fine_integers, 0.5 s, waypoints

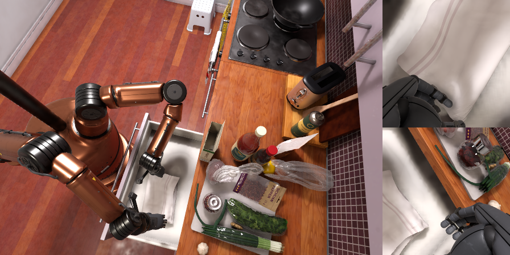R 514 165 924, -15 -21 -97, 55 80 -25, 45, tips 13 11 105, 18 68 105, 4 68 105, -11 68 102. L 320 242 751, -40 -37 -84, -61 -57 54, 14, tips 12 -21 105, 13 -58 105, 5 -37 62, -9 -34 55. Camera 549 261 1833, -29 24 -93, 52 85 6
51390,16484,92367,-9049,-29007,3708,4461,1279,1063,10453,1786,6788,10512,358,6780,10510,-1064,6788,10244,32012,24200,75102,23836,-10394,-3134,1391,1240,-2076,10461,1272,-5789,10526,544,-3666,6211,-863,-3354,5506

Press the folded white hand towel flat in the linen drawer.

51418,16460,92425,-9049,-29011,3708,4479,1276,1073,10454,1776,6825,10572,367,6798,10499,-1060,6793,10241,31528,23793,75102,23827,-10389,-3136,1429,1238,-2087,10461,1272,-5689,10526,541,-3675,6230,-865,-3381,5439
